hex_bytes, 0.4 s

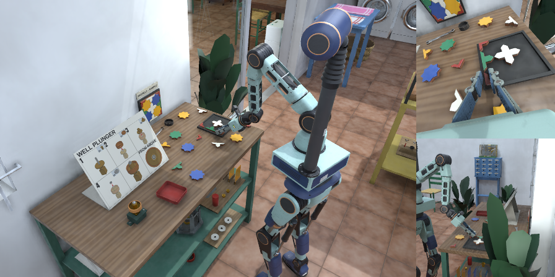R 66 1114 1538, -63 66 41, 56 2 83, 19. Base. Camera 1153, 0 61 80, 100 0 0

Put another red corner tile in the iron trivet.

87A7F67A480080080091E800800800
